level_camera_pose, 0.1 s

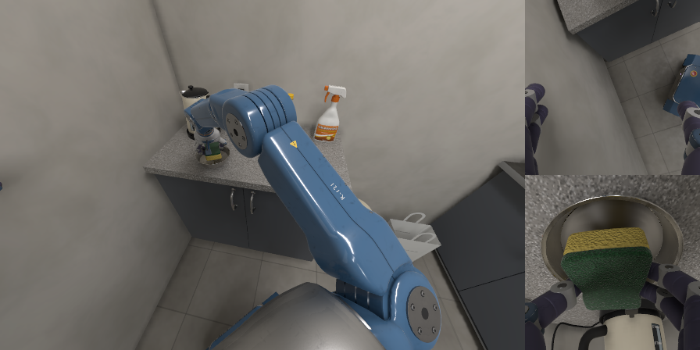R -214 458 613, -11 89 45, -97 0 -24, 50, tips 0 -34 145, 12 33 147, -12 33 146. L -449 171 207, 4 91 42, 79 22 -56, 126, tips 0 75 145, 12 -74 147, -12 -74 147. Camera 529, 1 71 71, 100 -1 0
R447615403489589545403500476050t500500500i500500500m500500500 L388543302504591542579522444126t500500500i500500500m500500500

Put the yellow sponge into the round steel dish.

R446620404489589545403500476035t500504499i500497500m500497500
